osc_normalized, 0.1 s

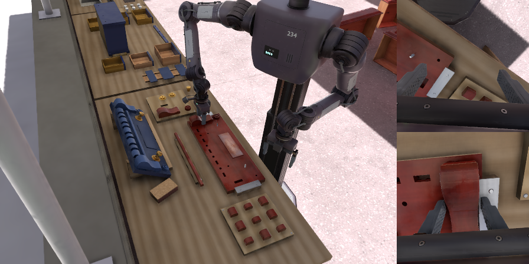R 172 -346 44, 0 0 -100, -49 -87 0, 54. L 274 141 156, 0 0 -100, 0 100 0, 110. Base. Camera 1194 425 1137, -58 -45 -68, -62 79 1

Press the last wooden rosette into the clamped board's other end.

[0.000, 0.000, 0.000, 0.000, 0.000, 0.000, 0.01, 0.000, 0.000, 0.000, 0.000, 0.000, 0.000, -1.00, 0.000, 0.000, 0.000]
